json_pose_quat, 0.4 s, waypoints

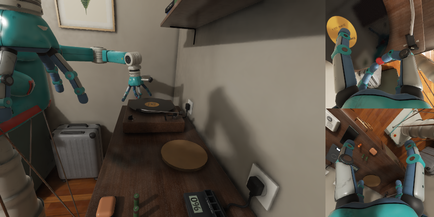R 340 -238 1126, 0 0 -100, 0 100 0, 126, tips 0 -73 123, 72 0 123, 0 72 123, -72 0 123. L 502 321 961, 11 4 -99, 37 -93 0, 15, tips 0 15 111, 80 0 120, 0 -13 111, -86 0 117. Camera 517 -516 1211, 15 92 -35, 99 -14 6
{"right": {"position": [0.340, -0.238, 1.126], "rotation": [0.001, 0.001, -1.000, 0.000], "gripper": 0.126, "thumb": [0.000, -0.073, 0.123], "index": [0.072, 0.000, 0.123], "middle": [0.000, 0.072, 0.123], "ring": [-0.072, 0.000, 0.123]}, "left": {"position": [0.502, 0.321, 0.961], "rotation": [0.010, -0.981, -0.188, -0.056], "gripper": 0.015, "thumb": [0.000, 0.015, 0.111], "index": [0.080, 0.000, 0.120], "middle": [0.000, -0.013, 0.111], "ring": [-0.086, 0.000, 0.117]}}

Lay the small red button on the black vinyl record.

{"left": {"position": [0.494, 0.406, 0.928], "rotation": [0.013, -0.988, -0.138, -0.067], "gripper": 0.000, "thumb": [0.000, 0.013, 0.109], "middle": [0.000, -0.009, 0.108], "ring": [-0.087, 0.000, 0.117]}}
